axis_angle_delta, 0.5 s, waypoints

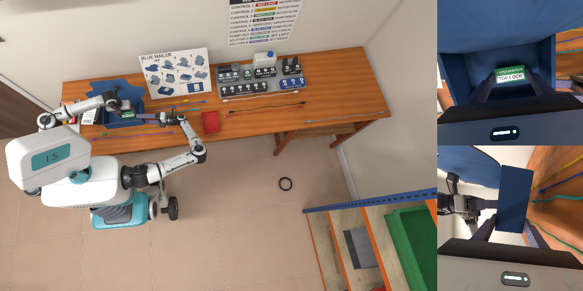R 459 -167 914, 15 99 -1, -1 -1 -100, 73. L 500 -85 908, 12 1 -99, 4 -100 0, 90. Base. Camera -200 -592 2217, 32 -3 -95, -10 -100 0

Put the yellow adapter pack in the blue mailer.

right position: 0.0 0.0 0.1; rotation: 0.85 -0.52 0.03 0.3; gripper: 6.4
left position: 0.0 2.1 8.0; rotation: -0.67 -0.74 -0.01 0.2
base: 0.0 0.0 0.0
